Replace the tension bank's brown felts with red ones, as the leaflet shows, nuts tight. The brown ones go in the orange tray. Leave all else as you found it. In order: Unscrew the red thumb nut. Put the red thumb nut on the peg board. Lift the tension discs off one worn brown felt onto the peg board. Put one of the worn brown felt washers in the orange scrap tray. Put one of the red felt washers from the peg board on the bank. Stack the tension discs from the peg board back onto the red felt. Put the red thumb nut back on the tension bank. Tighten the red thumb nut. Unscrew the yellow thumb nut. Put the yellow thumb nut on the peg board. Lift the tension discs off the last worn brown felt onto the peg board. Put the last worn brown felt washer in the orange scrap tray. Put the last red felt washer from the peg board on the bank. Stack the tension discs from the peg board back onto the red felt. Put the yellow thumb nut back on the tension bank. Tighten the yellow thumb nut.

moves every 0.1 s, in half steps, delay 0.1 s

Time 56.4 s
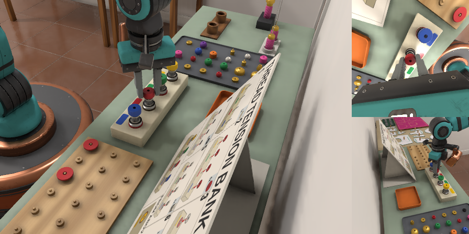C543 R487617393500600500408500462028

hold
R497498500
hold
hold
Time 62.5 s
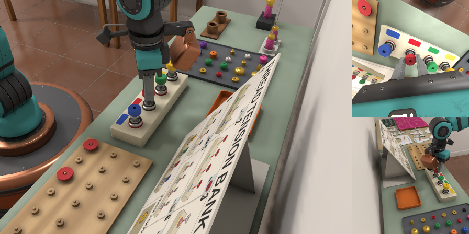C543 R487617393500600500464500593028

R497496501500364500500
R497496500500364500500
R497496500500366500500
R496496500500366500500
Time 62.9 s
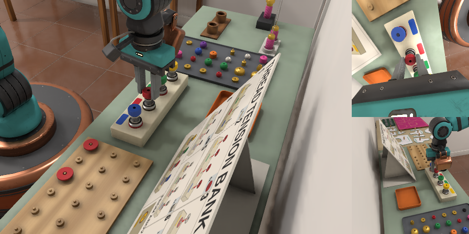C543 R487617393500600500412500548028

R496496501500366500500
R496496500500364500500
R498496502500364500500
R498496501500388500500
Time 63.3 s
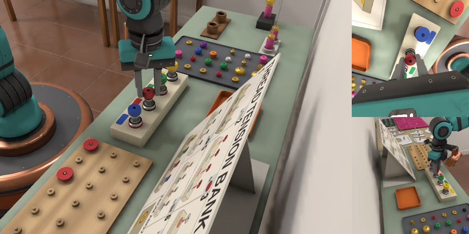C543 R487617393500600500404500471028

R497498501500432500500
R497498500500472500500
hold
hold
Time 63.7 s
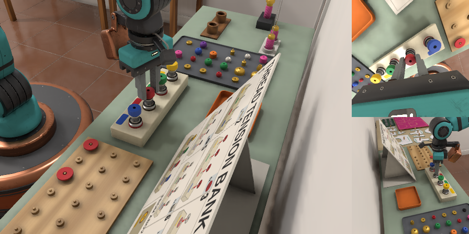C543 R487617393500600499430500428028

hold
R497498500500500500514
R497498500500500500509
hold
hold
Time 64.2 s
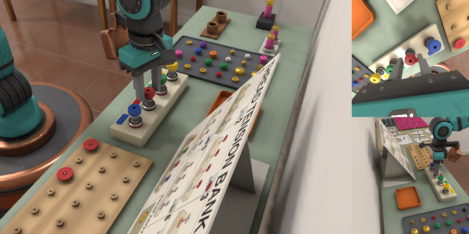C543 R487617393500600500430500428039

R499496501500524500500
R499496501500566500500
R499496501500606500500
R497498500500628500500
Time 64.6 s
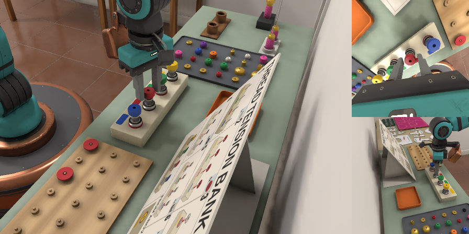C543 R487617393500600500417500444037

R497498501500634500500
R497498501501636498500
R498498500500636498500
R498498500500636498500
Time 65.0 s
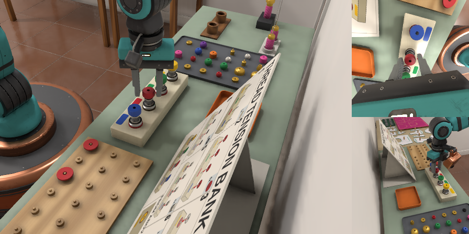C543 R487617393499600500400500509037

R498498501500634500500
R498498501500634500500
R498496501500634500500
R497496500500636500500
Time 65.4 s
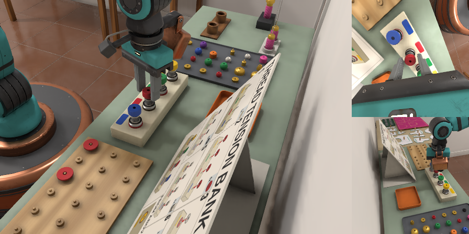C543 R487617393500600500445500583037

R497496501500636500500
R498498501498634499500
R500498502498634500500
R498498500498634500500
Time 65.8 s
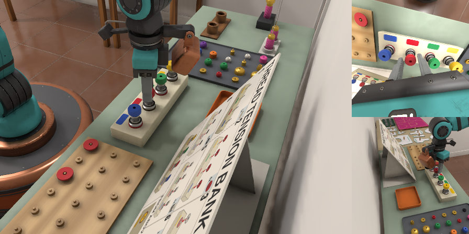C543 R487617393499600500511500599037

R498498501499636498500
R497498499499636498500
R498498501499634498500
R499498502500634500500
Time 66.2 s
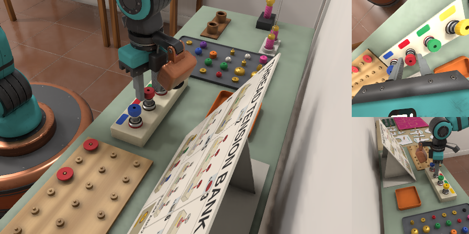C543 R487617393500600500579500562037

R499498502500634500500
R498498501500636500500
R498496500500636500500
R498498500500636500500
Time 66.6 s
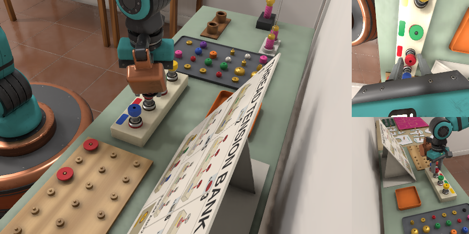C543 R487617393500600500599500487037

R498498501500634500500
R498498501501634502500
R499496501501610501500
R498496499500570500500
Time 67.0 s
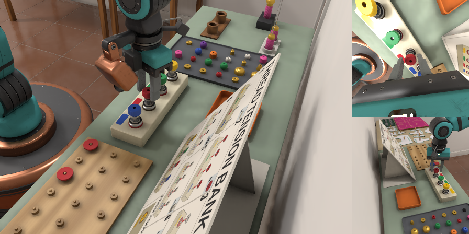C543 R487617393500600500560500420037

R498498499
hold
R497498501500500500485
hold
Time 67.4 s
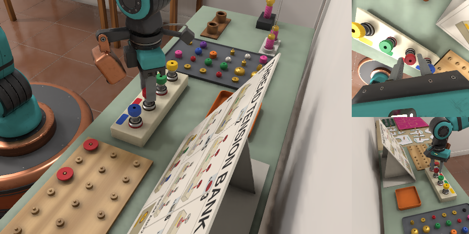C543 R487617393500600500533500406037

hold
hold
R497498501500476500500
R497498501500434500493
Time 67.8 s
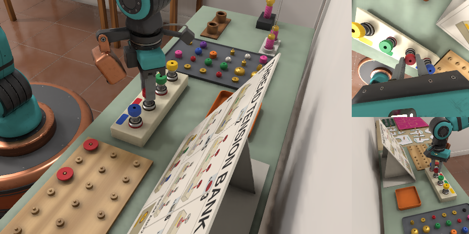C543 R487617393500600500533500406028

R497498501500392500504
R499498502500370500500
R499498502500366500500
R499498501500364500500
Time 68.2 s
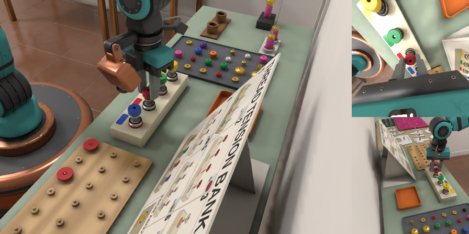C543 R487617393500600500586500448028

R497498502500364500500
R497498503500364500500
R496498503500364500500
R498498502500364500500
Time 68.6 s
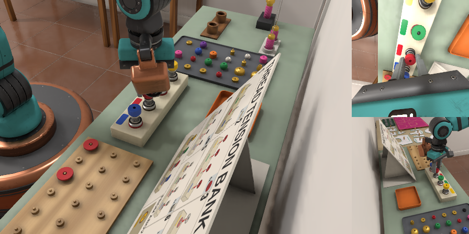C543 R487617393500600500599500515028

R498498501500364500500
R496498503500366500500
R496498502500366500500
R496498501500364500500
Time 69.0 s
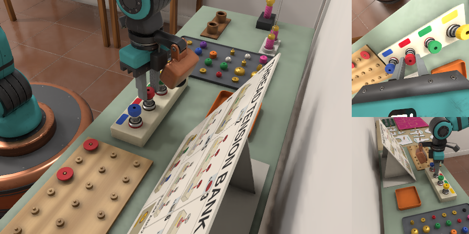C543 R487617393500600500558500581028

R497498502501364502500
R496498501501364502500
R496498500500364502500
R496498502500364500500
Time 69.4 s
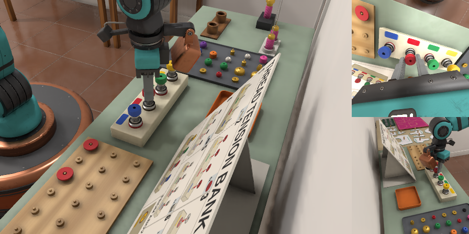C543 R488617393500600500483500598028

R496498501500364500500
R496498500500364500500
R497498500500364500500
R497498500500364500500
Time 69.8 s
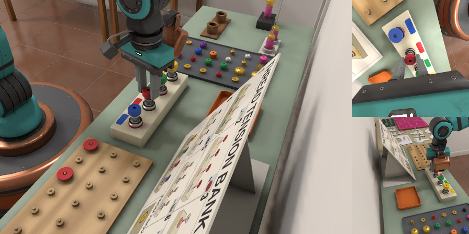C543 R487617393500600500417500556028

R496498500500366500500
R496498499500366500500
R496498500500366500500
R498498500500364500500
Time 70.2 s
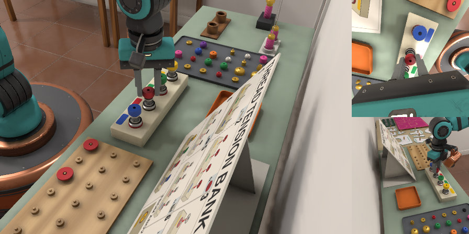C543 R487617393500600500404500471028

R498498499500388500500
R497498501500430500500
hold
hold
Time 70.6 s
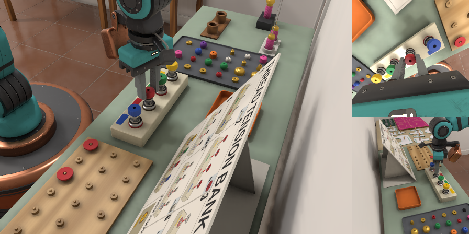C543 R487617393500600500430500429028

hold
hold
R497498500500500500514
R497498500500500500509
hold
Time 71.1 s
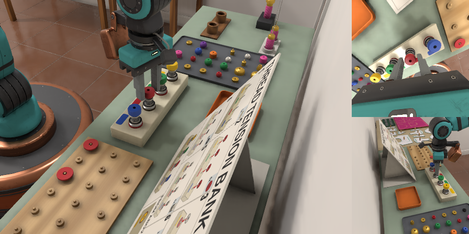C543 R487617393500600500430500428042

hold
R499496501499524499500
R499496501499566499500
R499496501500606500500
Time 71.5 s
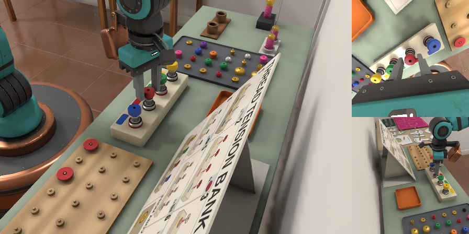C543 R487617393500600500422500437037

R498498499500628500500
R498500499500634500500
R498498499500636500500
R498498502500636500500
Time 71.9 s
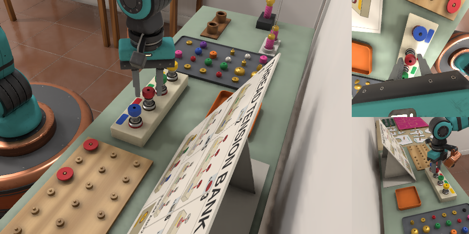C543 R487617393500600500400500509037

R498496500500636498500
R498498501499634498500
R498496501499634498500
R498498501500634500500
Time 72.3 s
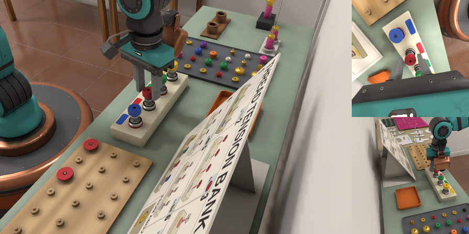C543 R487617393500600500429500571037

R499498502500636500500
R497498501500636500500
R498498501500636500500
R498496500500634500500
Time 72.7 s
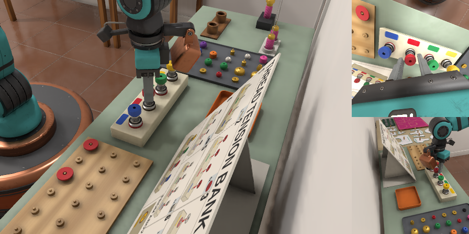C543 R487617393500600500501500600037

R498498500498634500500
R498498501498634501500
R498498501497636499500
R498496501499636498500
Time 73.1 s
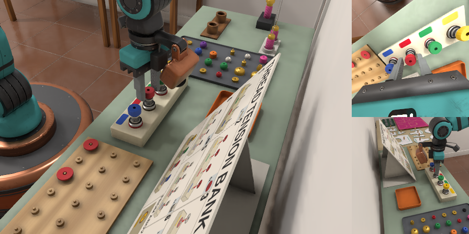C543 R487617393500600500579500562037

R497496500500636500500
R497498501500634500500
R498498499500634500500
R500498500500634500500
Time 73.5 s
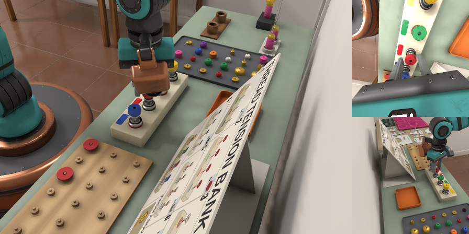C543 R487617393500600500599500487037

R498498500500634500500
R498498501500634500500
R498498501500636500500
R498496501500612500500
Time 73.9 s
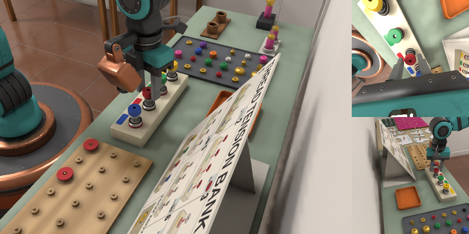C543 R487617393500600500568500427037

R499498502500570500500
hold
hold
R497498501500500500485
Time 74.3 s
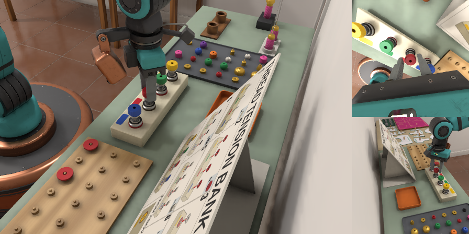C543 R487617393500600500533500406037

hold
hold
hold
R497496501500476500500
R497496501500434500493
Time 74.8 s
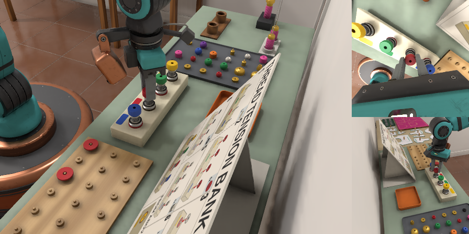C543 R487617393500600500533500406028

R497496501500392500504
R497496501500372500500
R497496500500366500500
R497496500500364500500
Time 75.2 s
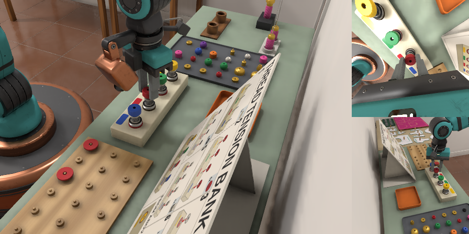C543 R487617393500600500574500432028

R498496501500364500500
R496496501500364500500
R496496501500364500500
R498496502500364500500
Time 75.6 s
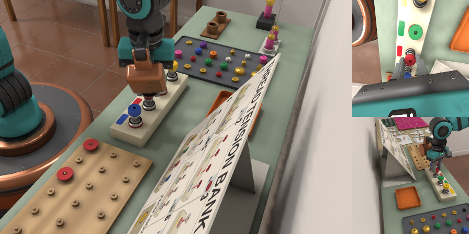C543 R487617393500600500600500506028

R498496501500364500500
R497496501500366500500
R497496500500366500500
R497496500500366500500
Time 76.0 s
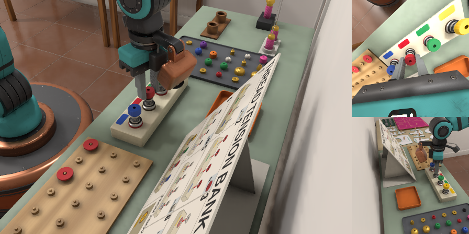C543 R487617393500600500566500575028

R497496502500364500500
R496496501500364500500
R496496500500364500500
R498496502500366500500
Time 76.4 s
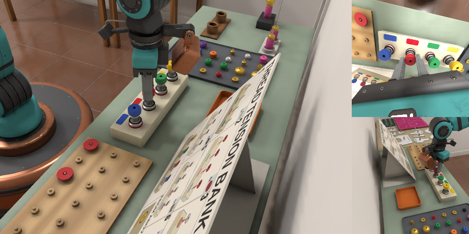C543 R487617393500600500482500598028

R498496501500366500500
R497496501500366500500
R497496500500364500500
R497496500500364500500
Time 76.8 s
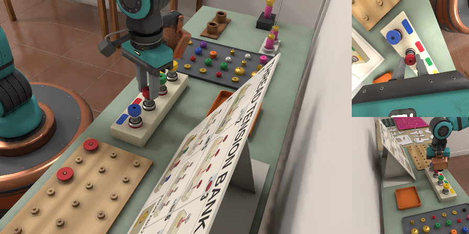C543 R487617393500600500424500565028

R496496502500364500500
R496496501500364500500
R498496500500366500500
R498496502500366500500
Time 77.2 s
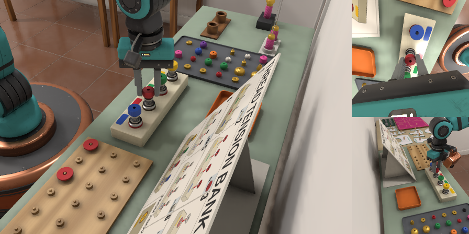C543 R487617393500600500402500480028

R497498501500390500500
R497498501499430502500
hold
hold
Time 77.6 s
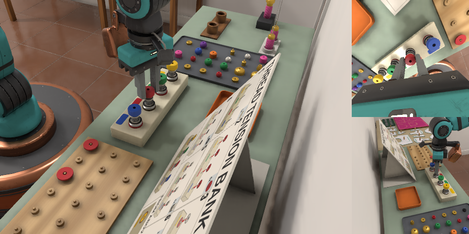C543 R487617393500600500429500429028

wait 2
R497496500
R497492500
R497490500
hold
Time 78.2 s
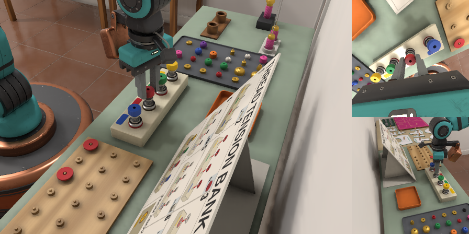C543 R487616393500600500430500428028

hold
hold
hold
R499486501
R497476497
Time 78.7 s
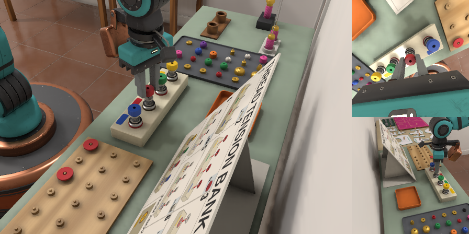C543 R487615393500600500430500428028

R490464487500502500500
R482462470500506500500
R467470440500512500500
R452480415500518500500
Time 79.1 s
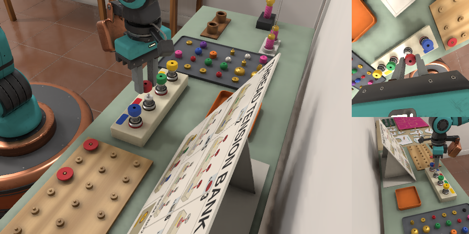C543 R486610390500600500429500430028

R441492392500522500500
R436498384499524499500
R434506380498524499500
R433510379497524500500
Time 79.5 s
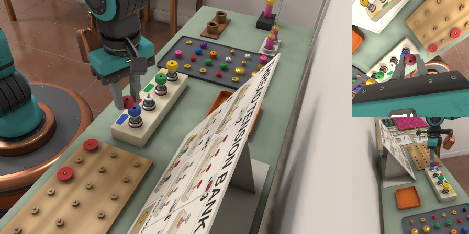C543 R475609370500600501420501440028

R433516378499524502500
R436520381499524502500
R442526394499522502500
R449528409497520501500
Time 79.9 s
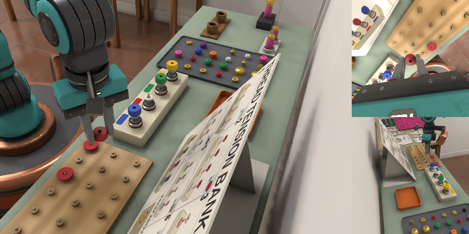C543 R466612352500600501413501451028

R464532437497514501500
R477532461
R490526484500504500500
R495516496
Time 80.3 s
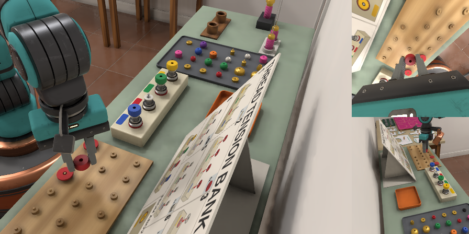C543 R460618342500600500409500458028

hold
R499502502
hold
hold
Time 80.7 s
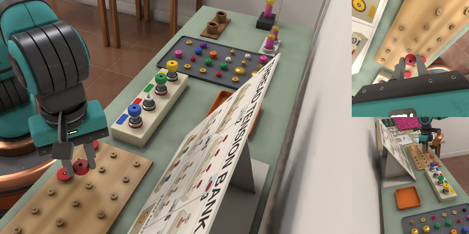C543 R459620341500600500409500458028

hold
hold
hold
R501498503
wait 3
R504514502
